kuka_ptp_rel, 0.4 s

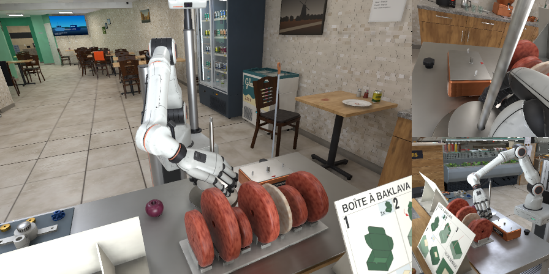R joints 26 24 101 19 90 -119, 533 -50 73, -28 28 -92, 60 80 6, 105, tips 21 6 176, 29 133 178, 6 131 178, -18 126 172, -39 127 155. Torso joints 468. Camera 1181 -394 571, -82 41 -40, 46 88 -4

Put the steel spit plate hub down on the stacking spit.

PTP_REL {A1 -0.10, A2 0.51, A3 0.27, A4 0.50, A5 -0.77, A6 -0.21}
GRIP(90.5)
